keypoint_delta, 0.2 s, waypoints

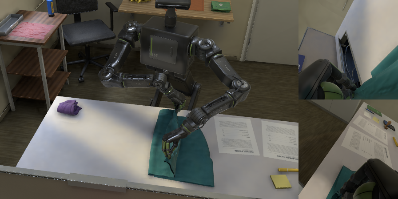R 206 1201 1555, 2 99 16, 99 0 -17, 0, tips 13 39 125, 21 48 125, 3 51 126, -13 47 122, -28 49 109. L 137 1154 1135, -7 90 -42, 100 8 0, 0, tips 14 -47 123, 23 -56 127, 4 -45 123, -13 -47 122, -28 -49 109. Base. Camera 2027, 2 60 80, 100 -4 0

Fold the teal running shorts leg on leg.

R508505500497501499506501497t511550467i496473484m502484491r500501500l500500500 L519513497499499499499499499t509457468i495535482m502510494r500500500l500500500 B500500500
